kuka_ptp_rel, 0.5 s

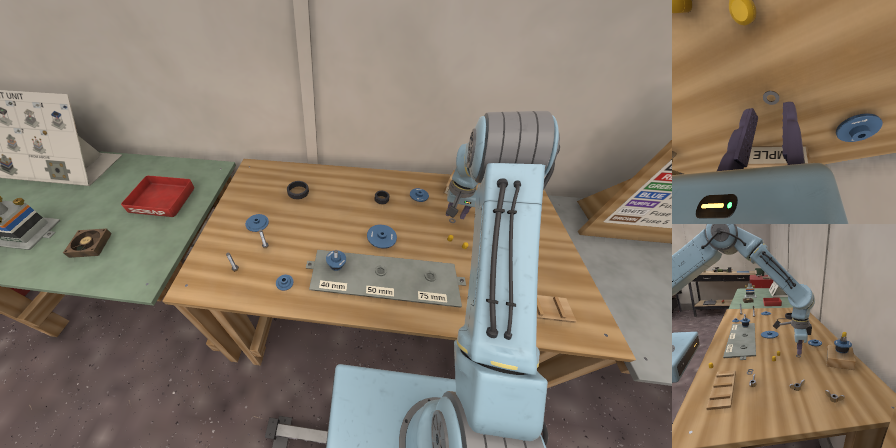R joints 0 49 -13 86 0 55 -24, 640 -82 34, 0 1 -100, 18 98 1, 31. Torso joints 508. Base. Camera 17 194 653, 65 8 -76, 12 -99 0

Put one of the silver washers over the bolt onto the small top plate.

PTP_REL {A1 0.47, A2 1.42, A3 0.49, A4 0.85, A5 1.17, A6 -2.74, A7 0.23}
